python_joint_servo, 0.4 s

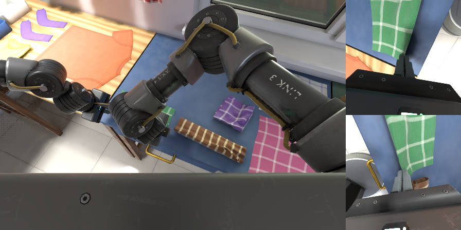R joints 86 -23 -120 102 -82 -22 151, 374 44 804, 35 -11 -93, 86 -35 37, 2. L joints 86 47 -121 122 -43 -34 40, 458 255 803, 33 -17 -93, -86 35 -37, 2. Torso joints 733. Base. Head 0 62. Camera 115 0 1410, 47 0 -88, 0 -100 0
right.servo_j([1.494, -0.410, -2.086, 1.787, -1.430, -0.392, 2.642])
right.gripper.move(0.002)
left.servo_j([1.497, 0.813, -2.116, 2.126, -0.747, -0.589, 0.701])
left.gripper.move(0.002)
torso.move(0.733)
base.move(0.000, 0.000, 0.000)
head.move(-0.001, 1.081)

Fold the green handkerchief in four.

right.servo_j([1.468, -0.414, -2.081, 1.780, -1.457, -0.415, 2.652])
right.gripper.move(0.004)
left.servo_j([1.479, 0.829, -2.116, 2.131, -0.716, -0.607, 0.669])
left.gripper.move(0.004)
head.move(-0.004, 1.082)
